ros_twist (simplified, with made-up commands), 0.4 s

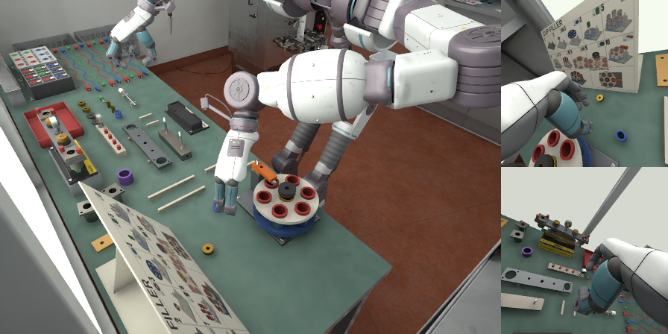R 682 -221 245, 0 0 -100, 97 -26 0, 26, tips 24 26 134, 25 90 136, 9 54 93. L 701 301 118, 0 -1 -100, -71 -70 1, 37, tips 22 -29 153, 34 -87 155, 9 -87 155. Base. Camera 1019 753 710, -48 -57 -67, -78 62 3

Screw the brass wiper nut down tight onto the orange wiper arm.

right_twist: {linear: {x: 0.000, y: 0.000, z: 0.000}, angular: {x: 0.00, y: 0.00, z: 0.00}}
right_gripper: {position: 0.026}
right_thumb: {thumb_x: 0.000, thumb_y: 0.000, thumb_z: 0.000}
right_index: {index_x: 0.000, index_y: 0.000, index_z: 0.000}
right_middle: {middle_x: 0.000, middle_y: 0.000, middle_z: 0.000}
left_twist: {linear: {x: 0.119, y: 0.037, z: -0.058}, angular: {x: 0.01, y: -0.01, z: 0.70}}
left_gripper: {position: 0.038}
left_thumb: {thumb_x: 0.000, thumb_y: 0.000, thumb_z: 0.000}
left_index: {index_x: 0.000, index_y: 0.000, index_z: 0.000}
left_middle: {middle_x: 0.000, middle_y: 0.000, middle_z: 0.000}
cmd_vel: {linear: {x: 0.000, y: 0.000}, angular: {z: 0.000}}
